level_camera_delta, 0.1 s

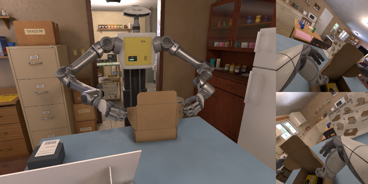R -79 366 790, 93 35 13, 13 1 -99, 49, tips 13 18 134, 25 84 135, 7 83 135, -11 82 132. L 248 367 833, -93 35 -12, -13 -1 99, 49, tips 13 -18 134, 26 -86 135, 7 -82 135, -11 -83 131. Base. Camera 542, -1 31 95, 100 2 0

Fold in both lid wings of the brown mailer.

R487500488500500500499t500500501i500499500m500500500r500501500 L515500492500500500499t500500500i499502500m500499500r500499500 B500500500
